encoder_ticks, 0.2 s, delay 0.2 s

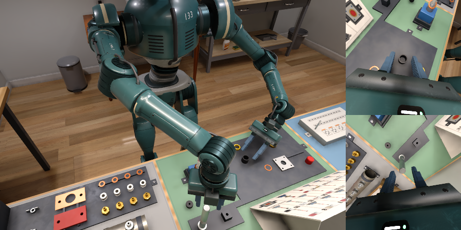R joints 92 4 -113 41 -71 74 -115, 619 -77 976, 3 2 -100, 50 86 3, 44. L joints 17 49 -33 94 -90 57 -63, 447 208 859, 21 -68 -71, -96 -29 -1, 45. Torso joints 473. Base. Camera 829 -256 1539, -69 25 -68, 34 94 0
3091,2090,758,2514,1238,2893,737,44,2242,2611,1667,3118,1020,2695,1328,45,473,0,0,2048

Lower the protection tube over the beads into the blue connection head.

3062,2088,753,2501,1229,2871,730,29,2241,2611,1667,3118,1020,2695,1327,45,473,0,0,2048
